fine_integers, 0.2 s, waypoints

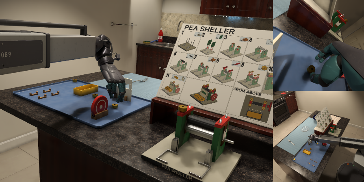R 712 216 52, -1 1 -100, -3 -100 -1, 40, tips 15 20 122, 24 75 123, 7 75 123, -8 31 78, -19 33 70. Base. Camera 88 -548 381, 67 69 -29, 73 -68 7
71182,21582,5157,-31346,516,232,4025,1533,2008,12219,2359,7528,12307,666,7539,12279,-832,3114,7796,-1855,3253,7012,0,0,0

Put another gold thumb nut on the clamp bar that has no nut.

71179,21580,4679,-31333,608,178,4036,1546,1997,12219,2356,7533,12306,670,7468,12271,-833,3115,7772,-1829,3267,7036,4,1,-1
